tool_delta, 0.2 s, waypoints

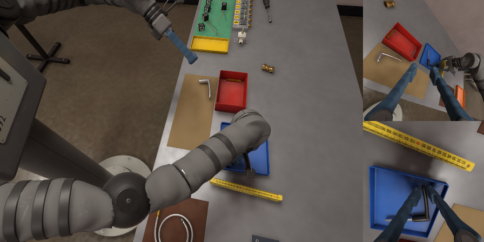R 152 715 235, 0 100 0, -97 0 -25, 16. L 9 502 534, 65 63 -43, 4 -59 -81, 34. Camera 733, -4 87 49, 100 5 0

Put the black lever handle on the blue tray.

R500501501500500500506 L500500500
